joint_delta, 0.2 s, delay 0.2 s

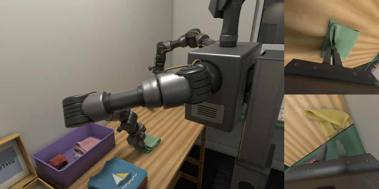R joints 105 34 -126 70 -63 14 -128, 650 -398 186, 13 -4 -99, 96 -24 14, 31. L joints 77 41 -114 121 -38 -18 -19, 388 147 37, 4 -44 -90, 8 -89 44, 7. Torso joints 762. Base. Camera -161 784 662, 59 -71 -37, -78 -63 -4

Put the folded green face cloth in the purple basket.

L495523501502512509475518
